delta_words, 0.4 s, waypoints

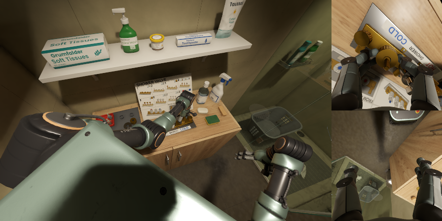R 433 648 136, 0 100 0, -85 0 53, 126, tips 0 -75 146, 12 74 147, -12 74 147. L 124 751 464, 0 100 0, -59 0 -81, 39, tips 0 30 145, 12 -26 146, -12 -26 146. Base. Head 32 54. Camera 1661, 0 81 59, 100 0 0

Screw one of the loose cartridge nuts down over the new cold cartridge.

R right 0 tipaway 0 L left 1 away 1 cw 17 open 4t500502500i500498500m500498500 B500500500
